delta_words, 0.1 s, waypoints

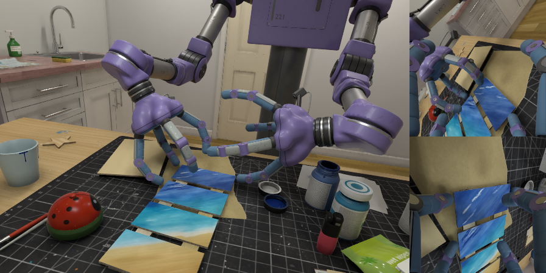R -35 291 539, 53 83 -16, 35 -39 -85, 118, tips 0 -69 179, 69 0 179, 0 69 179, -69 0 179. L 91 221 551, -82 32 48, 52 3 86, 191, tips 0 106 179, 105 0 179, 0 -105 179, -105 0 179. Camera 1124, 3 37 93, 100 -7 0

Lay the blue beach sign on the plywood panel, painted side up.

R down 9 tipaway 0 open 1i500500500m500500500r500500500 L down 10 tipaway 0 open 1t500500500i500500500m500500500r500500500
